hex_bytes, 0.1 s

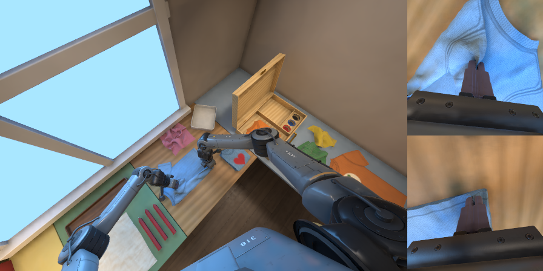R 39 923 178, 14 98 -14, 68 -20 -70, 3. L -176 919 49, 31 94 -12, -93 33 17, 3. Base. Head -25 67. Camera 951, 0 92 40, 100 0 0

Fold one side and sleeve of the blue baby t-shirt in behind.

8017EC7F583A7FC7FFA618038227EE7BA7EE81A8BE800800800800800
